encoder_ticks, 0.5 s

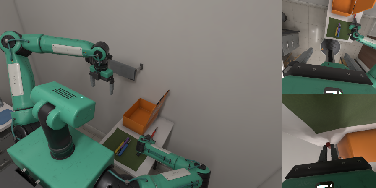R joints 70 39 -105 112 5 -69 -81, 625 -140 51, 82 4 -57, -4 100 1, 13. L joints 155 31 -115 108 -36 89 -116, 407 114 531, 0 0 -100, 0 -100 0, 110. Torso joints 653. Base. Camera -138 -368 1063, 72 33 -61, 49 -87 10
2844,2492,853,3326,2102,1261,1127,13,3809,2401,736,3276,1640,3063,724,110,653,0,0,2048

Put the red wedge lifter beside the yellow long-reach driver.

2818,2500,828,3457,2056,1124,1161,0,3809,2401,735,3277,1639,3062,724,110,654,0,0,2048
